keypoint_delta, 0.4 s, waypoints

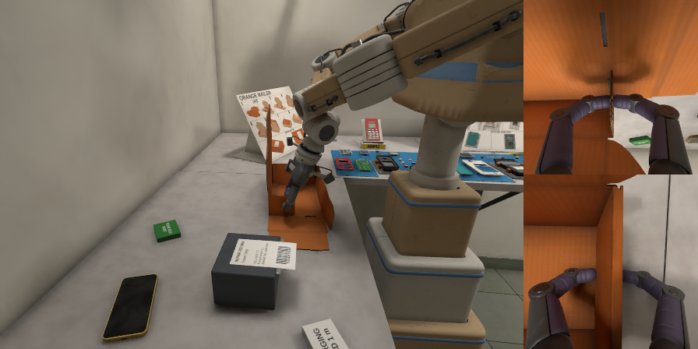R 96 403 918, -46 89 3, 9 1 100, 27, tips 0 -26 130, 0 18 130. L 55 381 699, -34 94 7, -10 4 -99, 0, tips 0 9 129, 0 -5 130. Base. Camera 412, 0 38 93, 100 1 0

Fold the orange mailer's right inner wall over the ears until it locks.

R500500501501501506499500493t500501500i500494500 L500501501501500499501500499t500493495i500512492 B500499500
